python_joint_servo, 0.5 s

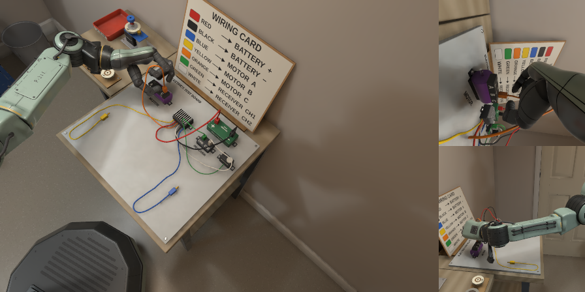R joints -11 25 62 -73 -72 26, 707 -113 83, -13 -85 -51, 94 -26 20, 12, tips 22 34 129, 23 79 131, 8 52 88, -14 48 79. Torso joints 713. Base. Camera 315 -431 717, 42 12 -90, 45 -89 9
arm.servo_j([-0.194, 0.438, 1.090, -1.274, -1.259, 0.456])
arm.gripper.move(0.012)
arm.move_thumb(0.022, 0.034, 0.129)
arm.move_index(0.023, 0.079, 0.131)
arm.move_middle(0.008, 0.052, 0.088)
arm.move_ring(-0.014, 0.048, 0.079)
torso.move(0.713)
base.move(0.000, 0.000, 0.000)

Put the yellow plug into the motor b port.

arm.servo_j([-0.316, 0.474, 1.148, -1.248, -1.432, 0.510])
arm.move_thumb(0.022, 0.034, 0.128)
arm.move_index(0.023, 0.078, 0.131)
arm.move_middle(0.008, 0.052, 0.089)
arm.move_ring(-0.014, 0.048, 0.080)
base.move(0.000, 0.000, -0.001)
